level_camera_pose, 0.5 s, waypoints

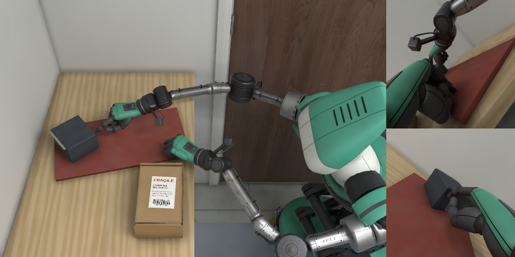R -282 1159 1017, -49 86 -12, -84 -50 -18, 0, tips 32 78 95, 33 105 122, 5 40 64, -10 37 58, -22 37 55. L -76 1185 961, -57 74 35, 62 67 -40, 0, tips 21 -44 81, 17 -51 125, 6 -44 74, -10 -40 66, -22 -39 60. Base. Camera 2024, 0 75 67, 100 0 0
R430790504451586488416450482000t500500500i500500500m500500500r500500500l500500500 L481796490443574535562567460000t500500500i500500500m500500500r500500500l500500500 B500500500

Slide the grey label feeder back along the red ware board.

R428791500452587487416451479000i505515494r500500501 L480801490445576534564565459000i505522490
